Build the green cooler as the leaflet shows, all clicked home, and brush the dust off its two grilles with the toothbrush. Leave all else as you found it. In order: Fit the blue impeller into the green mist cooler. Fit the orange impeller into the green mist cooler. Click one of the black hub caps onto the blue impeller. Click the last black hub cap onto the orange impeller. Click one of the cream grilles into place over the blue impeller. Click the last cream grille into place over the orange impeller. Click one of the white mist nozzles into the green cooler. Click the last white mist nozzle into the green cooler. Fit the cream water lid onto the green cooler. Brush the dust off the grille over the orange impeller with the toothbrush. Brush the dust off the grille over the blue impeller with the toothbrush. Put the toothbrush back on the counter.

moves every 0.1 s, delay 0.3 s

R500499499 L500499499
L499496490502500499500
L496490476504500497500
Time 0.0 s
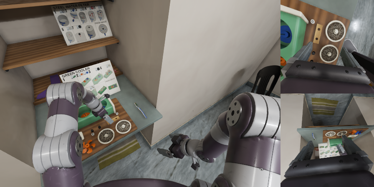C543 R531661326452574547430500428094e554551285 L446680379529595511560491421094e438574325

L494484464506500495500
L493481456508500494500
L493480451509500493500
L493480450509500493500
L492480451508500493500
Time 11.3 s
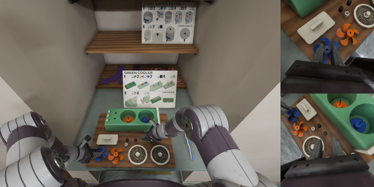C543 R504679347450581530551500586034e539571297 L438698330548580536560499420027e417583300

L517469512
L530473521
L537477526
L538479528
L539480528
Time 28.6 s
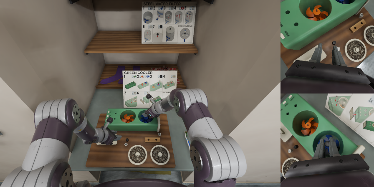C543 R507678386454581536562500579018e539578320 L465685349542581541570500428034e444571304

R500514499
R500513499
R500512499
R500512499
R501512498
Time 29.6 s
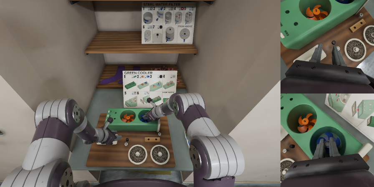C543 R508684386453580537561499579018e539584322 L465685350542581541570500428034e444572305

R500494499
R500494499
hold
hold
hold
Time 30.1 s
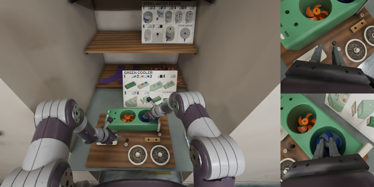C543 R508683385454581536562500579018e539582321 L465685349542581541570500428034e444571303

hold
R501501499
R500503498
R500502498
R500500499500500500510 L502500499
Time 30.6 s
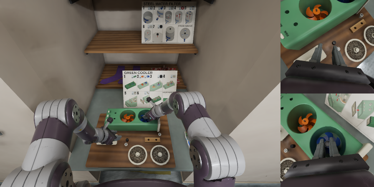C543 R508683385454581536561500579018e539582321 L465685349542581541570500428034e443571304

L513506499
R500497499 L525512499
R501483498 L529513499
R502471495500500501506 L526511499
R508474479500499501500 L516507498
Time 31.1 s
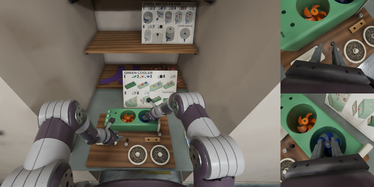C543 R508684385454581536561500579028e539583321 L469687349542581541570500428034e445573304

R514483463500497501500 L506502498
R517494453500497501500 L501499499500500499500
R518503450500497501500
R518509449500496501500
R518513449500496501500
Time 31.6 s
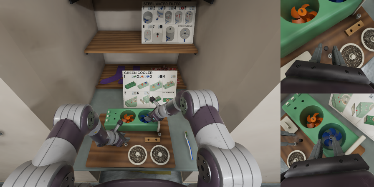C543 R513674372452580536560500580034e543571311 L477691349542581541570500428034e452577305

R518516450500496501500
R518518450500496501500
R518519451500497501500
R517519453500497501500e515510491
R514517459500497500500e516507501 Le500500499
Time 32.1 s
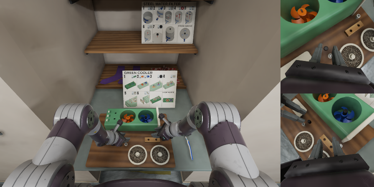C543 R522681346448578534554500584034e549572298 L477691349542581541570500428034e452577306

R510513468499498500500e514507502
R506507481499499500500e508504500
Re503502500
hold
hold
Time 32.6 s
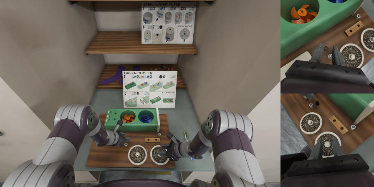C543 R529689328446578532551500586034e556576296 L477692349542581541570500428034e452578306

L501509501
L502518502
L502521503
L502518502e502518509
L501511501e502511506
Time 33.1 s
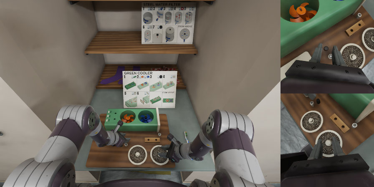C543 R529689327446578532551500586034e556576296 L478696350542581541570499429034e452582307

Le501504502
hold
hold
L500499499500500500465
hold
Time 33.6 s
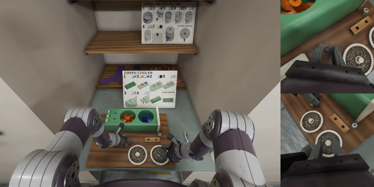C543 R529688327446578532551500586034e556576296 L478701350542581541570500428034e453586310

hold
hold
L500497499
L500486500
L500473502
L500464508
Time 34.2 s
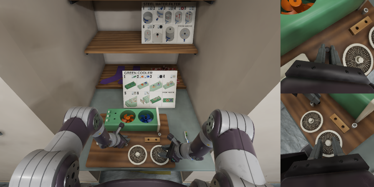C543 R529688327446578532551500586034e556576296 L478701350542581541570500428017e453586310

L501459516
L500461524500500500500
L500466530
L500478538
L500490544
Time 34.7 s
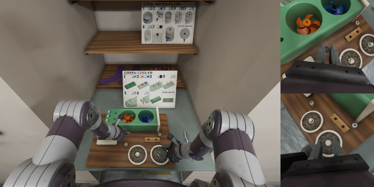C543 R529688327446578532551500586034e556576296 L479684356542581541570500429017e453574307

L500497544
L499500539
L499504529
L500506518
L500504508
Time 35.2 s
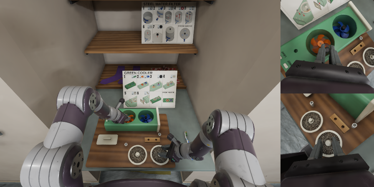C543 R529688327446578532551500586034e556576296 L479677377542581540570500428017e453570316

L500501502
hold
hold
L500499498
L500500498
L500506498
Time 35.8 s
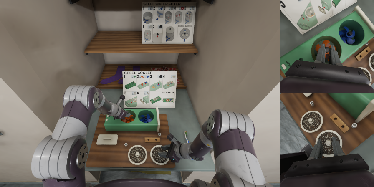C543 R529688327446578532551500586034e556576296 L479679385542581541570500429017e453574322

L500513499
L499515499
L499513499
L500512499
L500512499
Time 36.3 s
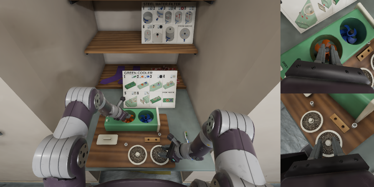C543 R529688327446578532551500586034e556576296 L479684384542581541570500429017e453578323

L500514498
L500513499
hold
L500512499
L500504499
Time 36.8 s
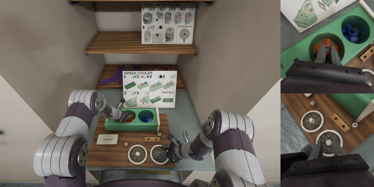C543 R529688328446578532551500586034e556576297 L479686386543580543570501429017e452581325

L500497499
L500495499
L500495499
hold
hold
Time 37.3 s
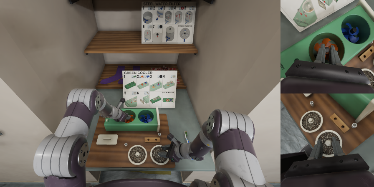C543 R529689327446578532551501586034e556576295 L479685384542581541570500429017e452579323

hold
hold
R498509500 L500500499
R496518501e501518514 L500501499
R496521501e501520518 L500501499
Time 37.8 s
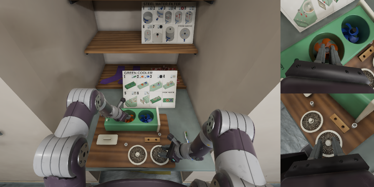C543 R529688327446578532551500586034e556576295 L479685384542581541570500429017e453579323

R497519501
R498511500
R499503499
hold
hold
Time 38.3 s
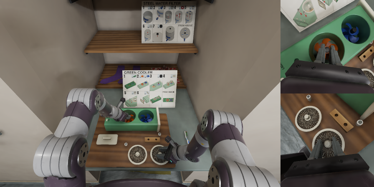C543 R527697328446578532551501586034e557583301 L479685384542581541570500429017e453578323

hold
R500500499500500500466 L500499499500500500510
hold
hold
hold
R499497499 L500497499
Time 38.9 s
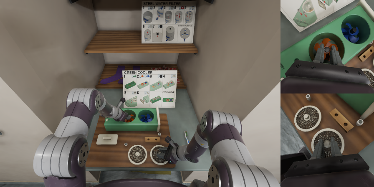C543 R527697328446578532551500586017e557583302 L479685384542581541570500429027e453579323

R499485502 L500485498
R497470507 L500473495500501500506
R493463518500501500500 L505475479500504500500
R489462530500502500500 L510484463500507500500
R487463537500502500500 L513496454500509499500
R486466539501502501500 L514504451500510499500e503494483
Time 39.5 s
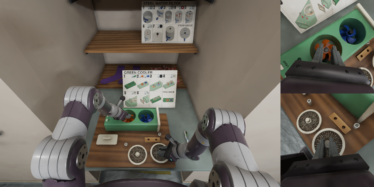C543 R527691330446578532551500586017e555577299 L479679383542581541570500428033e452574321

R485473543501503501500 L515509450500510499500e504498485
R484481546501503500500 L515512449500510499500e504502486
R483490548501503500500 L514516450500510499500
R482496550501504500500 L514517450500510498500
R482499551501504500500 L514518451501510498500
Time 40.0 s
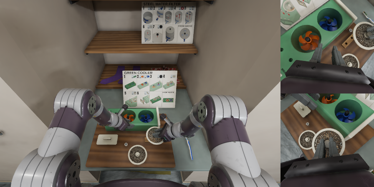C543 R520673350448578534555500584017e548565302 L485677361549580535558500418033e454568310

R483501549501504500500 L513518453501509498500
R486506541501503500500 L512515459501508498500
R490510530501503501500 L509511468500506499500
R495507516 L505506482
hold
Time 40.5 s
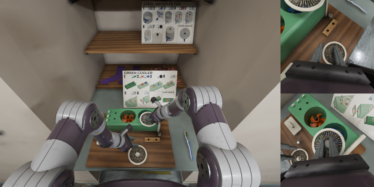C543 R511671377450578537560501580017e542570315 L492686335556579527543500410033e457573303

L500499498
hold
R501500499
R501502499
R501505498
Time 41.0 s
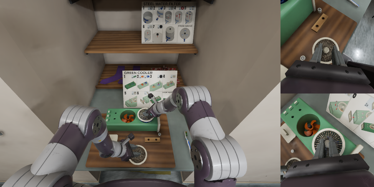C543 R508674385450578539562501579017e540575320 L495689326558578524538500407033e458575301

R501508498
R501509499
R500511499
R500513498
R500514498
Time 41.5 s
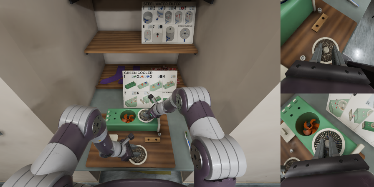C543 R508677385450578538562501579017e540577321 L495689326558578524538500407033e458575301

hold
hold
R500512499
R500505499
R500497499
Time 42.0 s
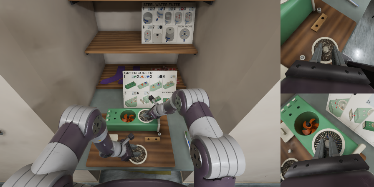C543 R508678387449576540562500579017e541579323 L495689327558578524538500407033e458576303

R500496499
hold
R500496498
hold
hold
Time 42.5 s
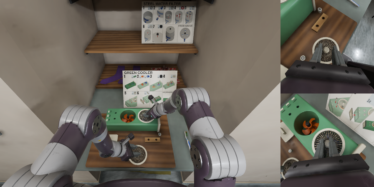C543 R508677385450578538562501579017e540577321 L495689326558578523538499408033e458575301

hold
R500500499 L501509500
R500502498 L503519500
R500502498 L503522500
L502519500
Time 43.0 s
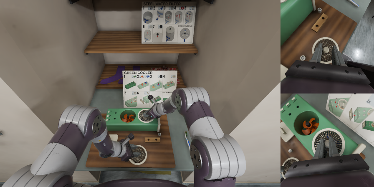C543 R508677385451578539562500579017e540577321 L495689326558578523538500407033e458575301

L501511500501500500500
hold
hold
L500500499500500500500
R500500499500500500511 L500500499500500500466
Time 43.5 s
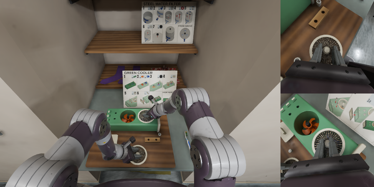C543 R508678385450578539562500579017e540577321 L496699327558578523538500407033e460585305

hold
hold
hold
R502493497500501500500 L499492501
R505480493500502499500 L499477503
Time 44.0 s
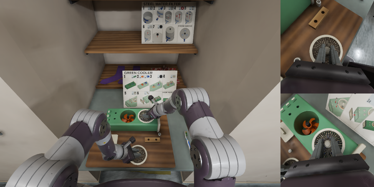C543 R508678385450578539562500579028e540577321 L496699327558578523538500407016e460585305

R514477484500507499503 L496466512500499500500
R527489470499512499500 L492463525500496500500
R535501462499516499500 L489465535500495500500
R537507460500518500500 L488468541500495500500
R535515463500516500500 L487474544500494500500
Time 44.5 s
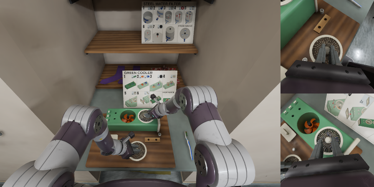C543 R515671378455578543570500572031e543569313 L494687333558578525540500408016e458574303

R529527468500513500500 L486480547500493500500
R521534477500510500500 L485486549500493500500
R512534486500506500500 L484493550501493501500
R506526493500503500500 L484497551501493500500
R502512497 L484498551501493500500
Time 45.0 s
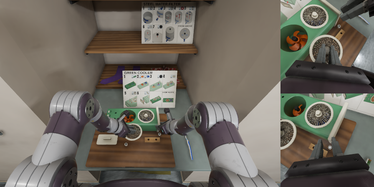C543 R530680362467578554585500552031e547572301 L488675355555578530549499413016e454566307

R500502498500501499500 L486500544501494500500
R500498498 L489504532501495500500
L494505519
L498503508
L500500501501499500500
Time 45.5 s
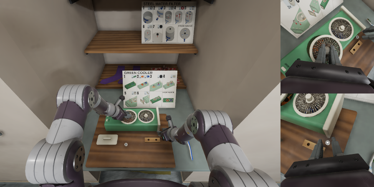C543 R532689359470578555588500548031e548580300 L480674381551578536559499419016e450571319

hold
hold
L501501499
L501504499
L501507499
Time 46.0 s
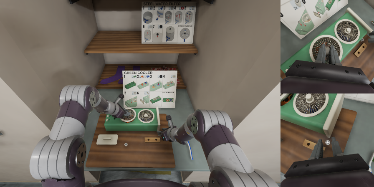C543 R532689359470578555588500548031e548580300 L479676384550578538560500420016e450574322

L500509499
L500511499
L500512499
L500513498
hold
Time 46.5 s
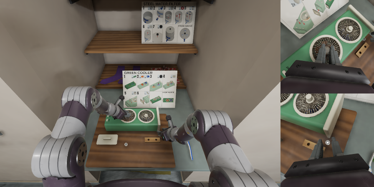C543 R532689359470578555588500548031e548580300 L480679385550578538560500420016e450576323

hold
L500511498
L500503499
L500496498
L500494498
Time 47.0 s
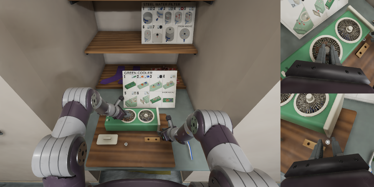C543 R532689360470578555588500548031e548580301 L480679385551576539560500420016e449578324

hold
hold
R500499498
hold
hold
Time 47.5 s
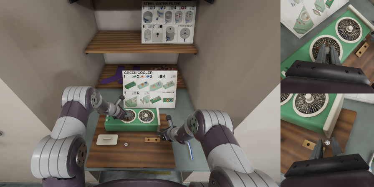C543 R532689359470578555588500548031e548580300 L480679384550578538560500420016e450576322

R499501499502502502500 L500500500
R499504499505505503500e499507500 L500502499
R499509499505506502500e498511504
R498513500505505502500e497516508 Le500501500
R498516502e498517513 Le500500501
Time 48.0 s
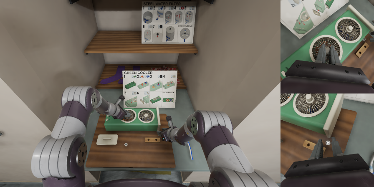C543 R532689359470576557589500546031e548580300 L480679384550578538560500420016e450576322

R498516503e498514516
R498510502
hold
R500499498500501500500
L500499499
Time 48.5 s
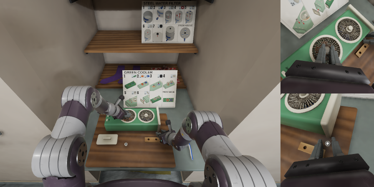C543 R531696361472572563591500541031e547587305 L480678384550578538560500420016e450576322

hold
R500499499500500500470 L500499499500500500511
hold
hold
hold
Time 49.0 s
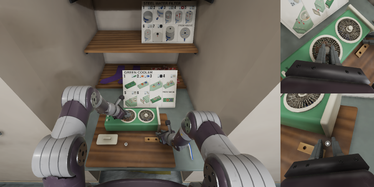C543 R531696361472572563592500540030e547588306 L480678384550578538560500420018e450576323

R500497499 L499497498
R500484500 L499487496
R500470500 L500479491500500500503
R499457500 L500486476
R496452502500499500500 L499498462
R484456507500496500500 L498506455
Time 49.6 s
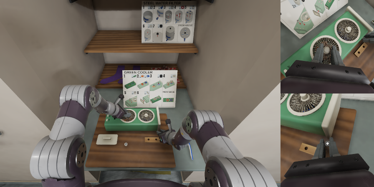C543 R531692360472572563592500540018e547585304 L480675383550578538560500420029e450574321

R471464512499493499500 L498510455
R460478516498490499500 L498515457
R454490518499489500500 L498519458
R452496519499488500500 L499522460
R451498519499488500500 L499523462
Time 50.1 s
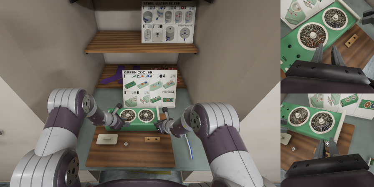C543 R522670365469573561589499546018e543568297 L478676363550578538561500420030e449568312

R451498518500488500500 L499519468
R451498518501488501500 L499514476
R451498519501488501500 L499508486500500500500
R451499519500488501500
R451499519500489501500
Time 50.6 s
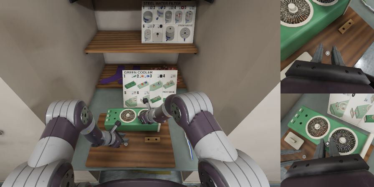C543 R496669376457575551576500564018e533569307 L477687344550578538560500420030e449574305

R451500519501489502500
R452503518502488502500 L501499499
R455506517502489502500
R464508513502491503500
R474508509501494502500
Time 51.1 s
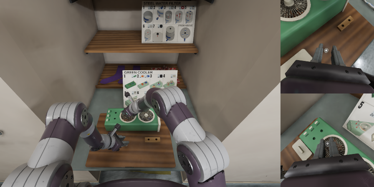C543 R470669387447574541561500579018e520575318 L477688342550578538560500420030e448575305

R487504505501497501500
R497501501
hold
R501499499500500501500
hold
